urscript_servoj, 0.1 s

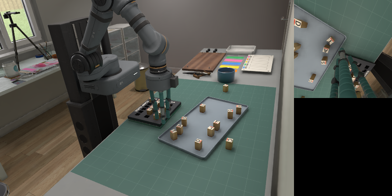R joints 76 -80 27 117 -10 43 21, 424 -129 73, -1 1 -100, -48 -88 0, 37. Torso joints 738. Base. Camera 791 -808 546, -48 76 -44, 87 48 -11
servoj([1.3249, -1.3902, 0.4712, 2.0365, -0.1798, 0.7421, 0.3628])
rq_move(182)
set_torso([0.738])
set_base([0.000, 0.000, 0.0000])

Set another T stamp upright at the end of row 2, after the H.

servoj([1.2602, -1.2464, 0.5474, 1.8851, -0.2196, 0.8226, 0.0303])
set_base([0.000, 0.000, -0.0001])
